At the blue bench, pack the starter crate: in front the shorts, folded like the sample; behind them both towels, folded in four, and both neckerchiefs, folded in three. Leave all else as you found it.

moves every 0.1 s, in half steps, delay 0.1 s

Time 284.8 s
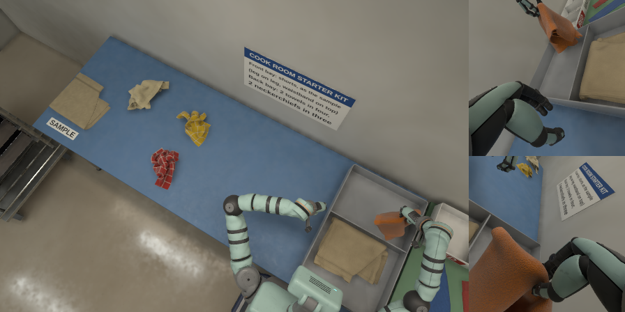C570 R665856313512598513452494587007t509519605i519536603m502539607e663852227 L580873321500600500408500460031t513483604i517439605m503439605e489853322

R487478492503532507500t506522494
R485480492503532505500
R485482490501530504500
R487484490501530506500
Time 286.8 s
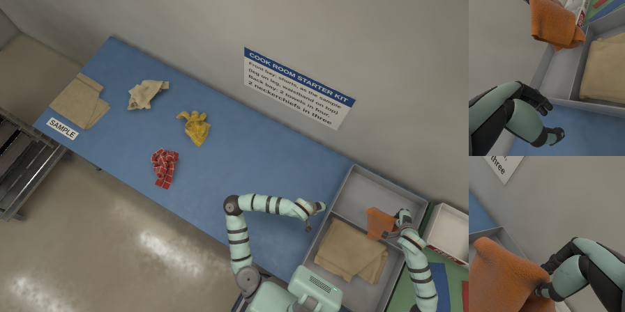C570 R655847309507599512536486592005t506520604i518536603m507541607e661840218 L580873321500600500408500460031t513483604i517439605m503439605e489854322

hold
hold
hold
hold
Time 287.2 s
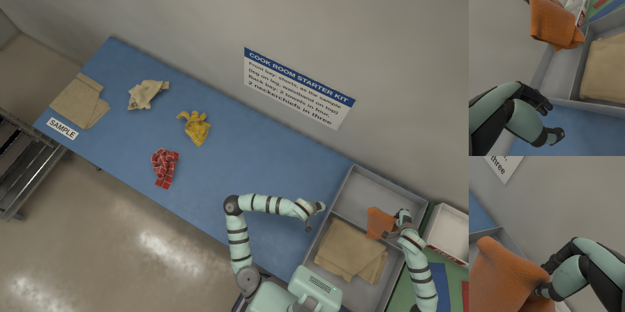C570 R655847309507599512536486592005t506520604i518536603m507541607e661840218 L580873321500600500408500460031t513483604i517439605m503439605e489854322

hold
B500502500
B500508500
B500516500
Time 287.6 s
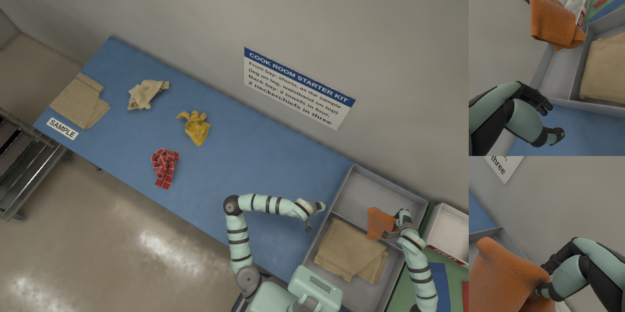C570 R655847309507599512535486592005t506520604i518536603m507541607e661840218 L580873321500600500408500460031t513483604i517439605m503439605e489854322

B500525500
B500532500
B500539500
B500546500
